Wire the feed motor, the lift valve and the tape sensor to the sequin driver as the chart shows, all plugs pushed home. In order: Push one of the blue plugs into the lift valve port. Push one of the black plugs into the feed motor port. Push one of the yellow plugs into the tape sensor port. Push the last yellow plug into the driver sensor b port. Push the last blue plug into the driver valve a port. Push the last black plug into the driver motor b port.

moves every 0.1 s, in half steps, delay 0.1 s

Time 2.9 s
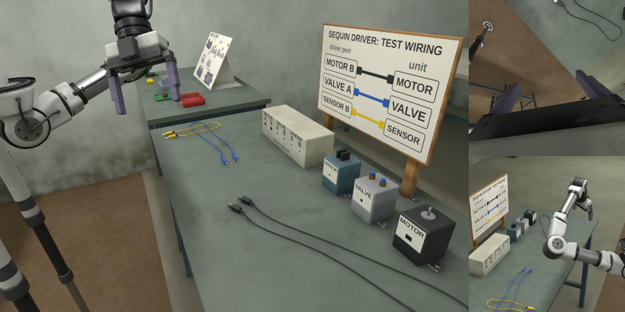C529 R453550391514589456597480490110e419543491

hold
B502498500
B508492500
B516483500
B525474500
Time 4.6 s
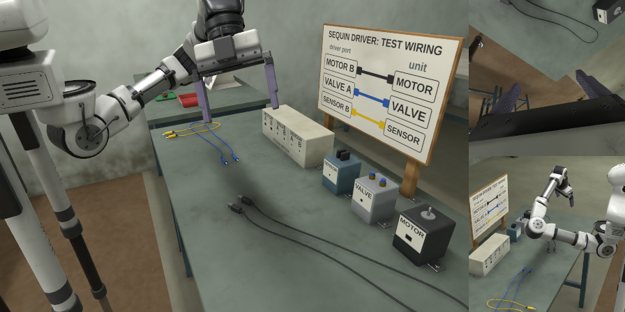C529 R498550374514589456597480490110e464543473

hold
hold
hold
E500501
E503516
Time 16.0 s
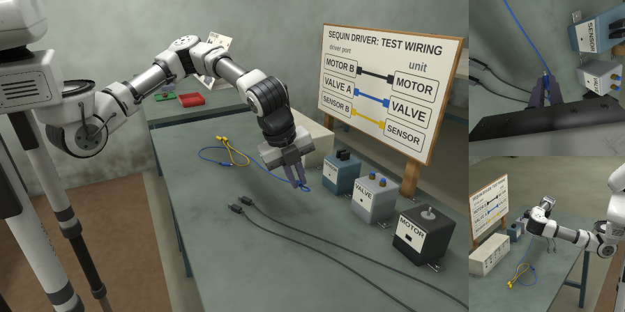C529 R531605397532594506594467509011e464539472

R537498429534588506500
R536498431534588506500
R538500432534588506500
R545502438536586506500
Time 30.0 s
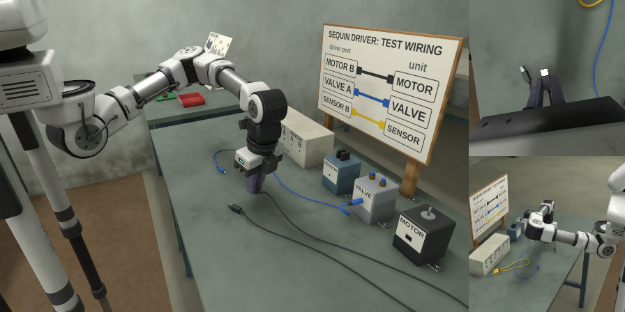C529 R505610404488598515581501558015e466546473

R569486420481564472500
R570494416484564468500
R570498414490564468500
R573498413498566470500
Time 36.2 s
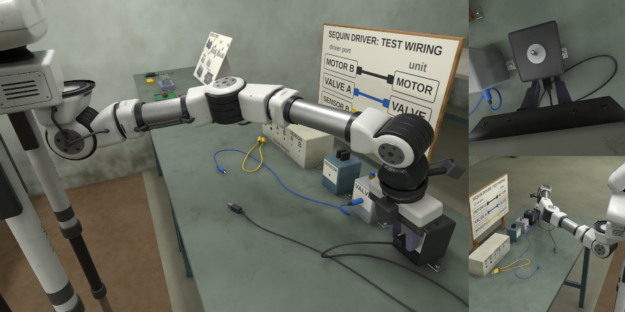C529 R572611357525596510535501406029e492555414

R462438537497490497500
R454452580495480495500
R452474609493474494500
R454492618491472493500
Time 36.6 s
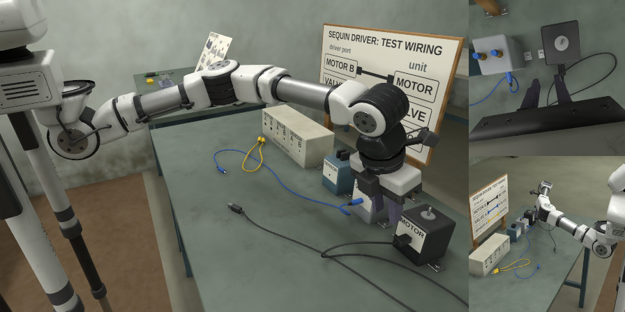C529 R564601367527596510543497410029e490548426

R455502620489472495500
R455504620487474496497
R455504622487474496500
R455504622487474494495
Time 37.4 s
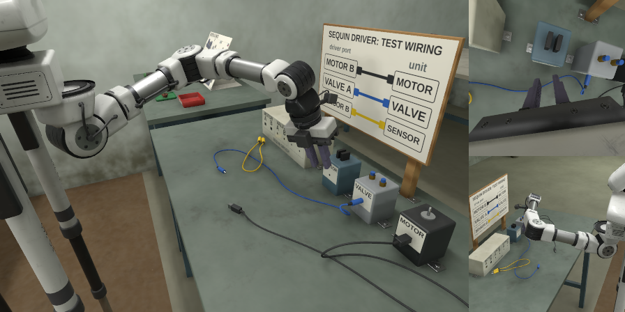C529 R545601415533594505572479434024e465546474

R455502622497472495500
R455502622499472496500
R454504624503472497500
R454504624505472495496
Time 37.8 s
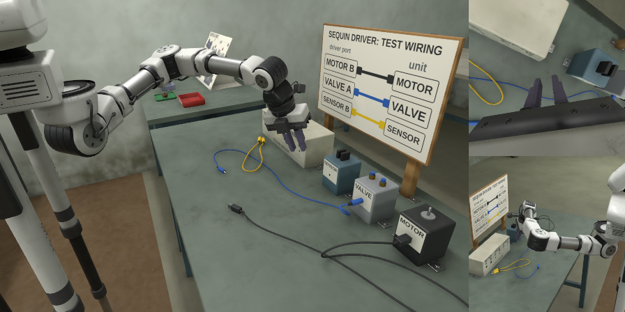C529 R536602440534593510583475450021e446547488

R454502624506470493500
R454502624506470493500
R454504624506470493500
R454506624504472493500e416512524
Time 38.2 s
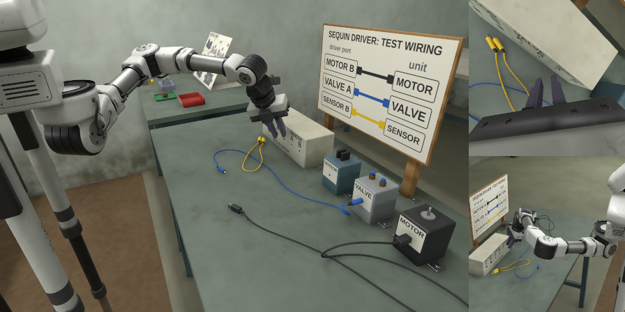C529 R526602465536591521590472466017e428546496

R454514624503472490500
R456524618501474490500
R462542595500480492500
R472552569499486496500
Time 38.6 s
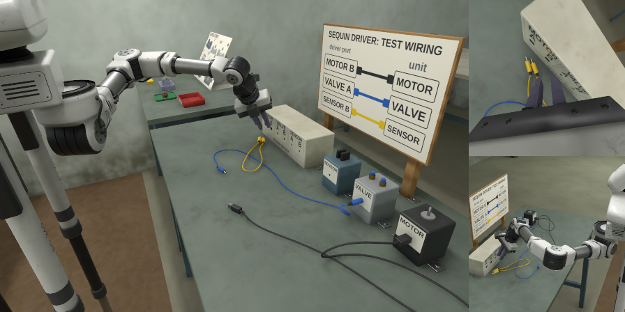C529 R517606489537589529593467483017e411549500

R485546539
R492528521
R496512507
R499504502
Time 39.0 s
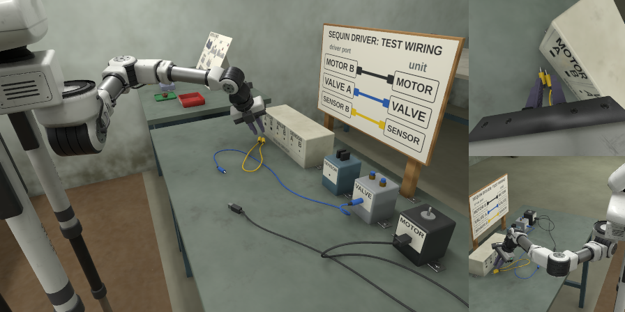C529 R514614497537588530593466487017e405554501

hold
hold
hold
R498502491503504503500
R499502481505510510500
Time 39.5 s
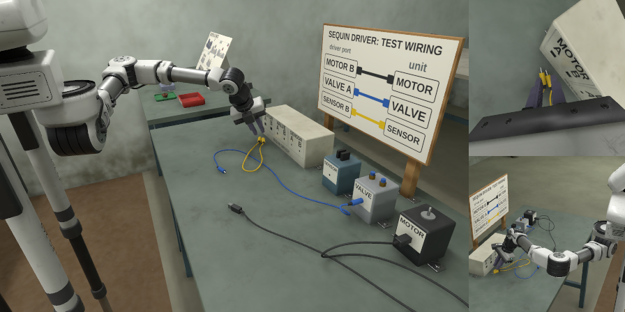C529 R514614497537588530593466487017e405554501

R500504471508516517500
R500504465511518520500
R499506460510522522500
R499506460510522524500
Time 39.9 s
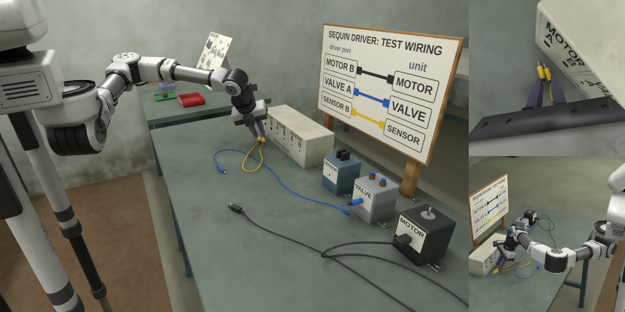C529 R514615491531590531594476477017e410551500

R500510463508522523500
R500514465508520523500
R499516475507518519500
R499516481504514514500
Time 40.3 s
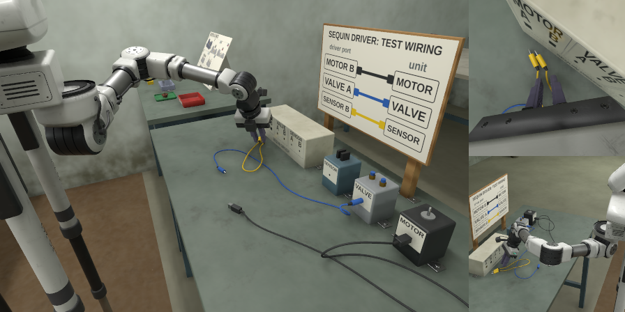C529 R514617484521592533592493461017e419547498

R498512491502508509500
hold
hold
hold
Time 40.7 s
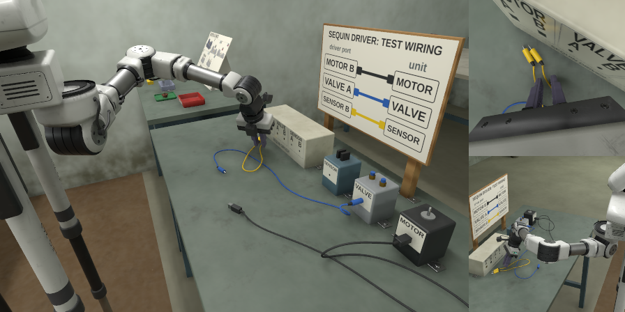C529 R514619481517593534589500455017e422547498

R500502500
R500508500
R500512500
R502512501
R502510501
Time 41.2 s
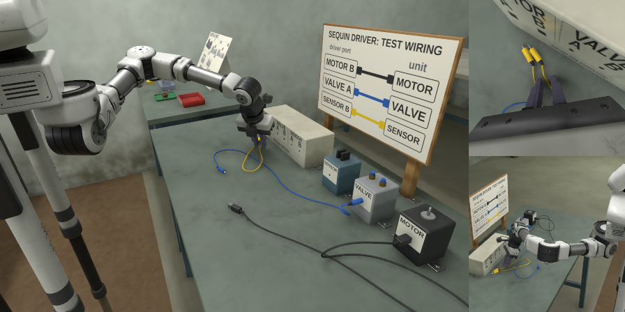C529 R514620481517593534589500455017e422548498

R500508500
R500506500
R500506500
R500506500
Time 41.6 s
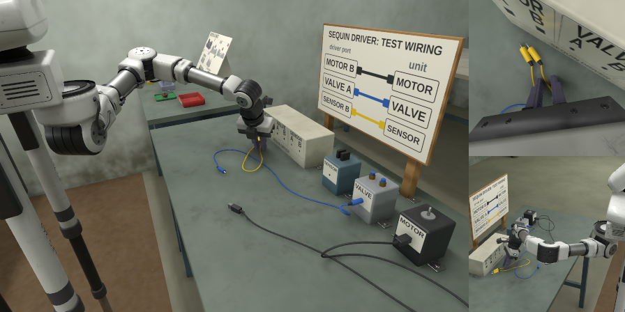C529 R514622481517593534589500455017e423548498

hold
R500500500
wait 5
R499500502500500500483
hold
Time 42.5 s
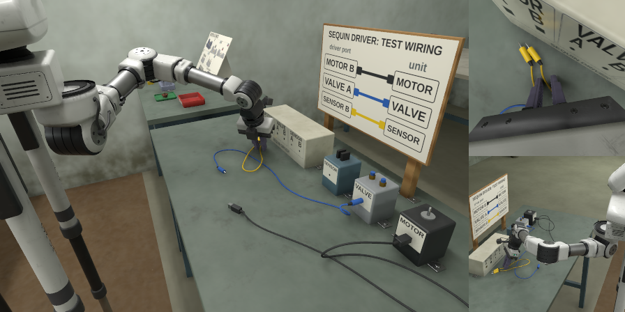C529 R514622481517593534589500455017e423549498

hold
hold
hold
hold
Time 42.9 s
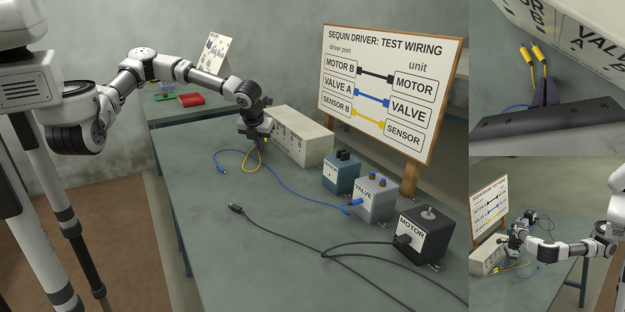C529 R514622482517593534589500455002e423549498

hold
hold
R501496488
R501494475
R503492461
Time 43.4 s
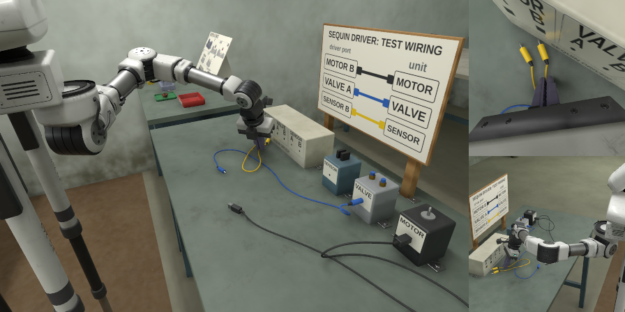C529 R514622481517593534589500455002e423548498

R503494453
R505498447
R502502449
R503504455
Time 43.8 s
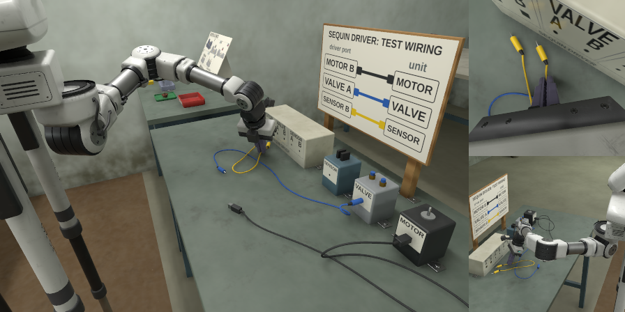C529 R514621472517593534589500455002e427547496

R501506467500498500517
R501504482
hold
hold
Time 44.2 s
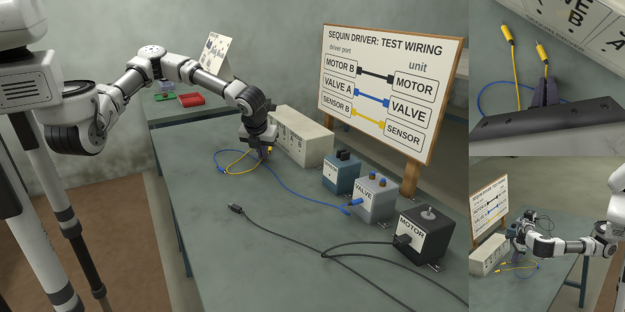C529 R515622465517593534590500456010e432547495

hold
hold
R503488505
R505474510498498499506
R512470522494488492500
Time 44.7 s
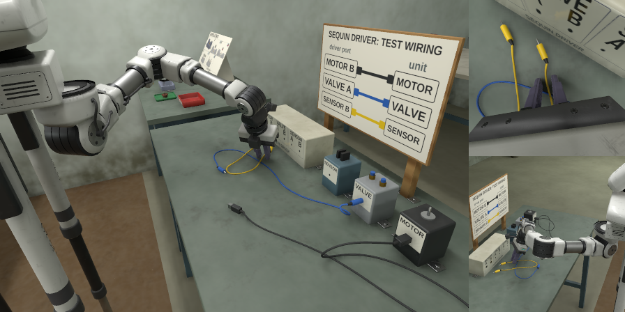C529 R515621465517593534590500456019e432547495

R516474530490478483513
R520482539490470478500
R522488538490470478510
R520494533490476483500
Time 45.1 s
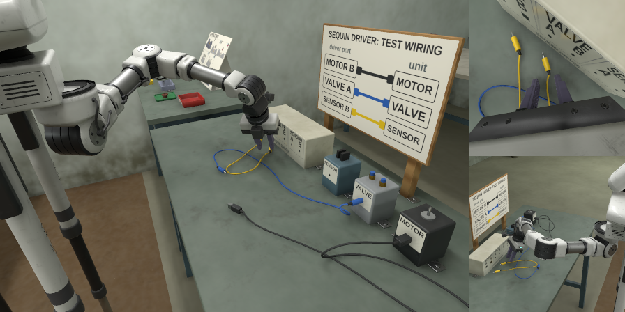C529 R518616471521593531594489468032e427547496

R514496525493484488500
R506498514
hold
hold
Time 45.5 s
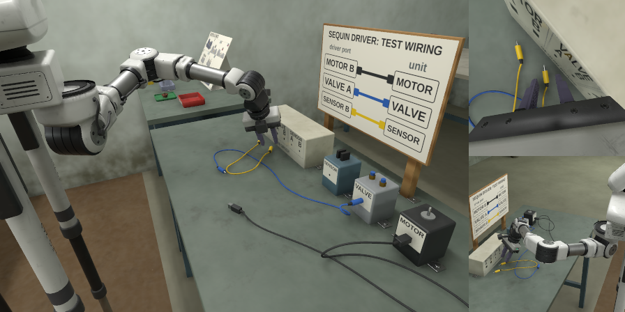C529 R521615476526592530596479481033e425549497

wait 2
R500502500500502500489
R502504501
R502508501500504500500
R502510501500506500500
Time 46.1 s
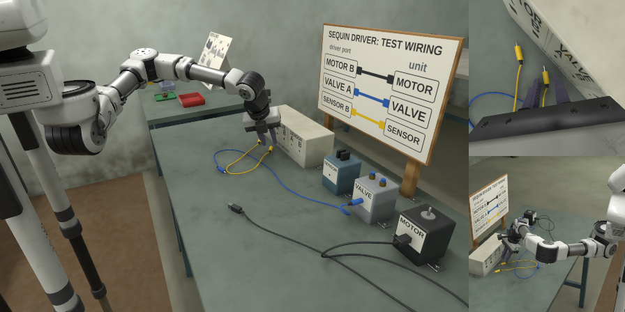C529 R521615476526592530596479480022e425549497

R502512501500506500500
R502512501500506500500
R502512501500506500500
R499512502
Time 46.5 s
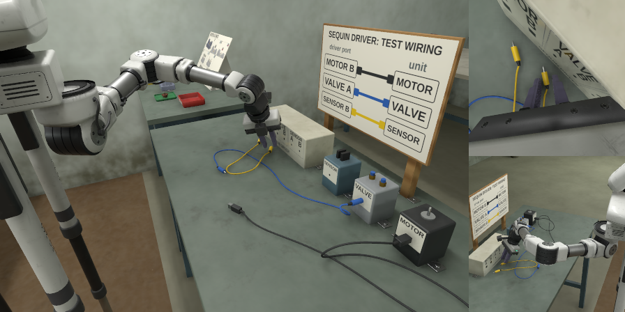C529 R522618476527592528595479475022e424551498

R499512502
R500510500
R500510500
R500508500
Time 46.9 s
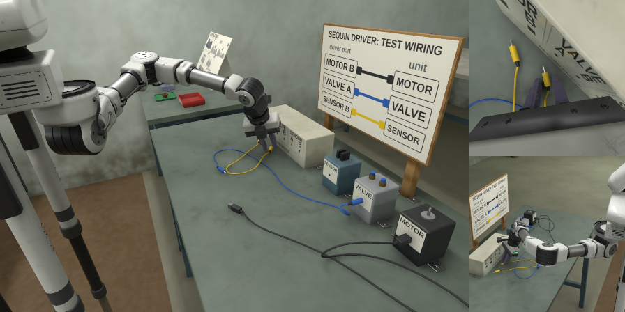C529 R522620477528592528595479475022e424552498

R500506500
R500506500
R500506500
R500506500
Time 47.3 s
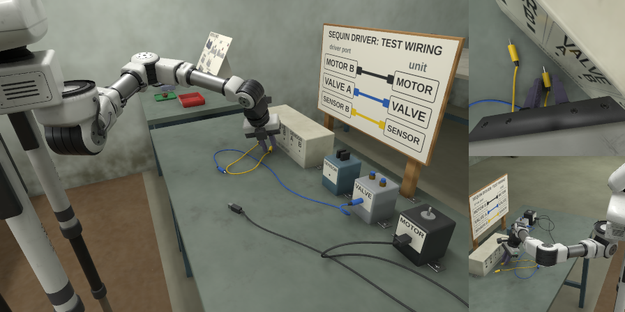C529 R521621477528592528595479475022e424552498

R500500500
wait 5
R500500500500500500494
hold
hold
hold
hold
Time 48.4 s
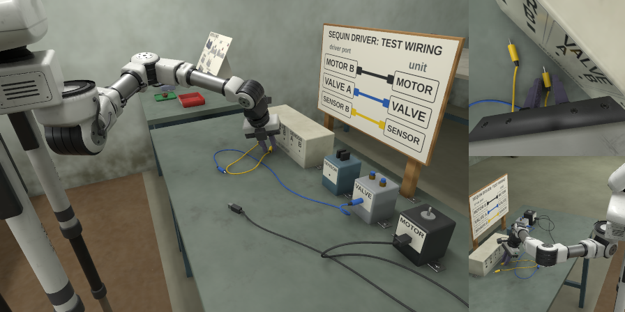C529 R521621477528592528595479475017e424552498

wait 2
R491500502502500507500
R480502505504500514500
R473502509505500518500
R468502512505500520500
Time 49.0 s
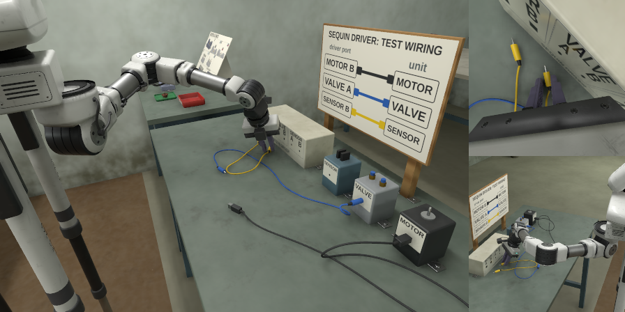C529 R520622477524593529595484475016e425551498

R468502510505500520500
R471504508505500518500
R482502505504500514500
hold
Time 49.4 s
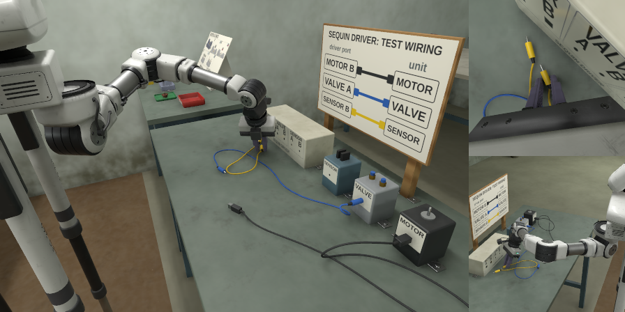C529 R513622479511594533597497474016e426548497

R500500500
R500500500500500500483
hold
hold
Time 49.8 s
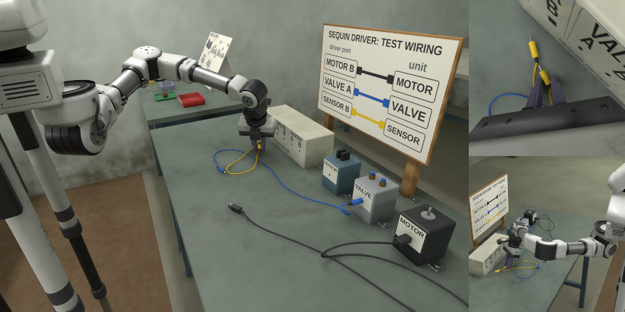C529 R513622479508594533597501474016e427548497

hold
hold
hold
R502474494498502499500
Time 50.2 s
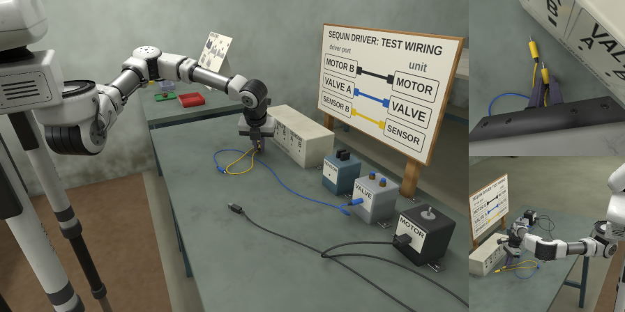C529 R512622479508594533597501474011e427548497

R507446483498506499500
R515424454494520498500
R524422424490534497500
R530442396486542492500
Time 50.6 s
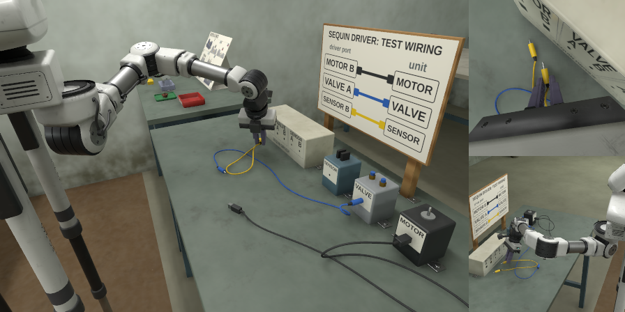C529 R514613475511594531595499469011e427544495

R534468381484544489500
R536490373486544490500
R537496371490542491500
R534498373496542493500
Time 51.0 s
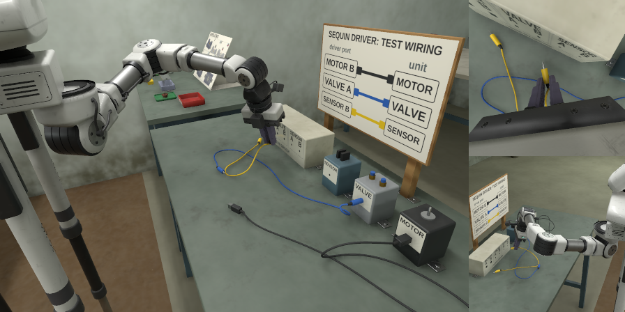C529 R521605453524596517581490442011e432543494

R532498374504540495500
R531500376511538499500e590496449
R531500376516538502500
R537500378516538502500
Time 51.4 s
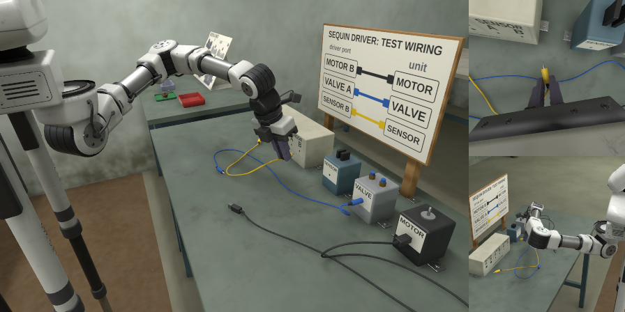C529 R527605427531595511561489422011e447543487

R545498386516538502500
R559504419512530501500
R567508457507524498500
R555510489
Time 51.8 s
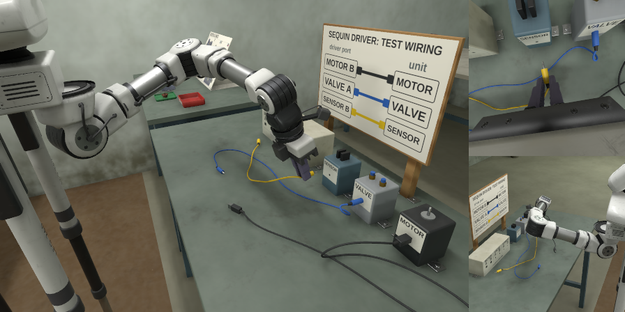C529 R537605405532594513540500408011e466542471

R534506504
R515502506
R503500503500500500500
hold
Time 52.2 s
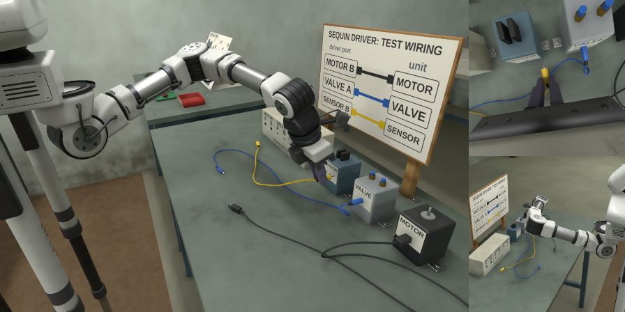C529 R545606404533593512534500406011e469544468

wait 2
R497504510
R494510521
R492518535
R491520539
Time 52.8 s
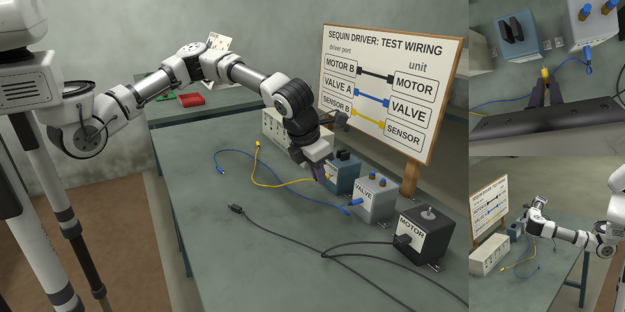C529 R544607406533593512534500406011e468544469

R497520532
R504516522
R509512513
R507508506
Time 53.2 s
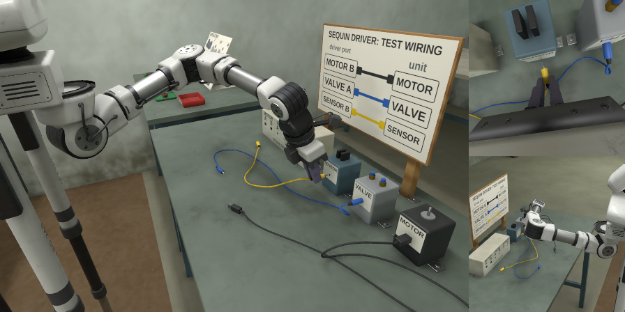C529 R543611412533594512534500406011e465546473

hold
hold
hold
R504500501
R508500502
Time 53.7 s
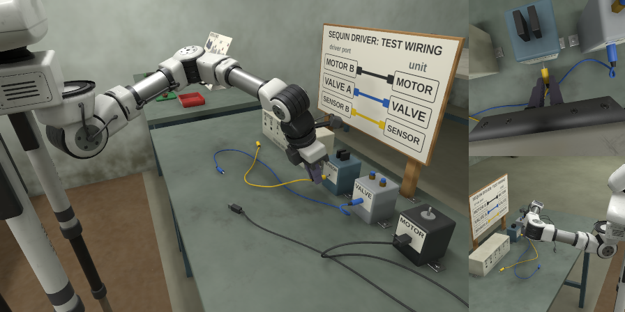C529 R544612413533594512534500406011e465546473

R510500503
R513500506
R515500506
R515502506
